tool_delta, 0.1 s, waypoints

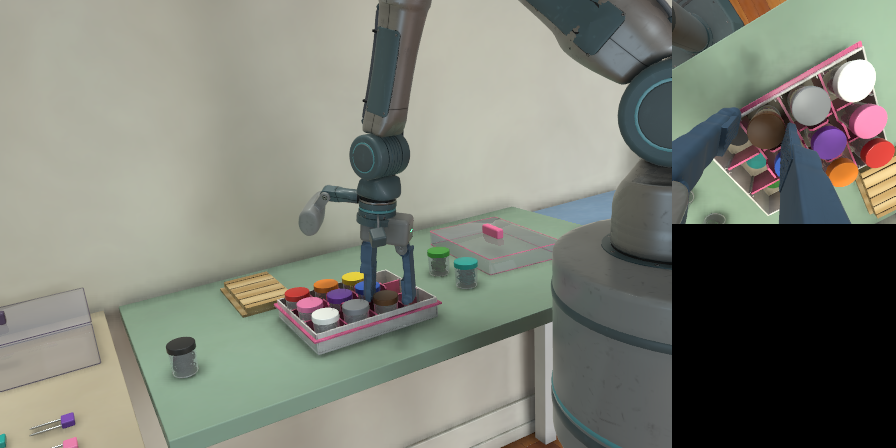R 25 422 994, -12 99 5, -94 -13 33, 53. Base. Camera 482, -3 28 96, 100 10 0

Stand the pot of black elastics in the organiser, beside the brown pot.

R500502494500500499500 B500499500
